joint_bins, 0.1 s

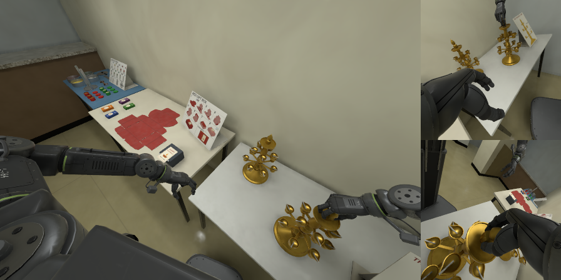R joints 89 76 -117 100 126 -54 -87, 405 -323 1043, -1 -2 -100, 1 100 -2, 20, tips 13 22 104, 20 54 105, 5 56 105, -8 33 50, -18 33 45. L joints 78 79 -118 126 95 -24 -14, 323 198 1024, -26 -22 -94, -64 77 0, 50, tips 13 -8 105, 20 -70 105, 5 -71 105, -8 -34 55, -18 -33 50. Torso joints 911. Base. Camera 128 25 1583, 66 22 -72, 32 -95 0

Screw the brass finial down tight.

129 136 125 141 95 148 183 19 128 128 128 128 128 128 128 128 128 128 128 128 128 128 128 128 128 128 128 128 128 129 158 128 128 128 128 128 128 128 128 128 128 128 128 128 128 128 128 128 128 128
